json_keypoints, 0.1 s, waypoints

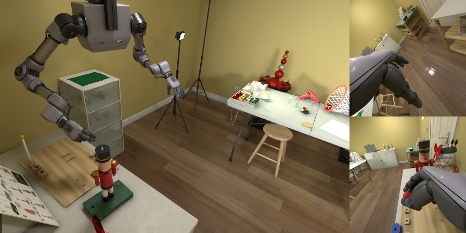R 394 -309 225, 16 70 -70, 99 -13 9, 18, tips 15 29 124, 22 60 125, 5 64 126, -12 43 56, -28 40 51. L 306 344 240, 10 12 -99, -99 6 -9, 96, tips 15 12 123, 26 -105 124, 5 -106 125, -16 -106 122, -40 -102 103. Base. Camera 1290 -635 898, -60 61 -51, 68 73 7
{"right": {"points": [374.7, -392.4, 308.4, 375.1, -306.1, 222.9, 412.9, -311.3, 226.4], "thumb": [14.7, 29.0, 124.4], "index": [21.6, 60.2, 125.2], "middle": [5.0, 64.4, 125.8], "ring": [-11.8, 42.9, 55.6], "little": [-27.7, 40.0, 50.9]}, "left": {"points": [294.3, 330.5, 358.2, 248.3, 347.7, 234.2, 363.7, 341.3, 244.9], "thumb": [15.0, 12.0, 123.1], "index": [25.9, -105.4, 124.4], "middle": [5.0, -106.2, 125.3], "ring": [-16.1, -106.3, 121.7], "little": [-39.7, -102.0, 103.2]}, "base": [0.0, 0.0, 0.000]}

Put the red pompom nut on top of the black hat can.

{"right": {"points": [412.0, -415.3, 335.1, 425.2, -319.2, 263.6, 448.5, -323.7, 265.7], "thumb": [16.3, 47.0, 119.3], "index": [20.7, 52.7, 123.4], "middle": [5.0, 54.3, 121.8], "ring": [-11.6, 42.2, 56.1], "little": [-27.5, 40.1, 50.8]}, "left": {"points": [294.6, 330.3, 358.3, 248.6, 347.6, 234.4, 363.9, 341.1, 245.0]}, "base": [0.2, -0.2, 0.000]}
